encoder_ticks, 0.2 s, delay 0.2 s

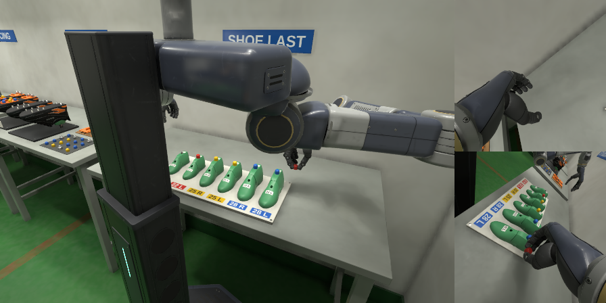R joints 56 88 -98 101 120 -66 -69, 385 -138 130, 0 -1 -100, -26 97 -1, 9, tips 15 36 124, 21 59 125, 3 59 125, -13 54 122, -28 56 109. L joints 91 44 -39 98 49 -95 -20, 362 541 155, -1 0 -100, -98 -21 0, 60, tips 15 -9 125, 21 -84 125, 4 -84 125, -12 -85 122, -28 -87 109. Torso joints 588. Base. Camera -311 -438 545, 67 59 -45, 66 -75 0
2685,3045,928,3197,3415,1301,1261,9,15,36,124,21,59,125,3,59,125,-13,54,122,-28,56,109,3080,2544,1609,3164,2602,965,1823,60,15,-9,125,21,-84,125,4,-84,125,-12,-85,122,-28,-87,109,588,0,0,2048

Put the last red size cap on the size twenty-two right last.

2493,3058,906,3252,3332,1447,1495,0,16,47,120,20,51,122,4,55,123,-13,54,122,-28,56,109,3081,2540,1608,3164,2601,968,1820,60,15,-9,125,21,-85,125,4,-84,125,-12,-85,122,-27,-87,109,590,0,0,2048
